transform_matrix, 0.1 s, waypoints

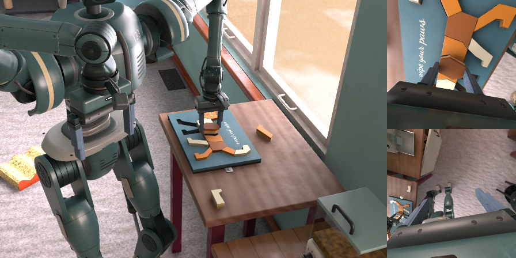R 386 -250 494, 0 0 -100, 0 -100 0, 110. L 75 432 59, 1 0 -100, -50 -87 0, 56. Base. Camera 1052 -715 1070, -56 61 -56, 72 69 3
right matrix: 1.000 0.000 0.000 0.386 0.000 -1.000 0.000 -0.250 0.000 0.000 -1.000 0.494; gripper: 0.110
left matrix: 0.868 -0.496 0.005 0.075 -0.496 -0.868 0.002 0.432 0.004 -0.004 -1.000 0.059; gripper: 0.056
base: 0.000 0.000 0.000

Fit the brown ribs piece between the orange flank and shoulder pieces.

left matrix: 0.872 -0.489 0.004 0.074 -0.489 -0.872 0.002 0.434 0.003 -0.004 -1.000 0.055; gripper: 0.052
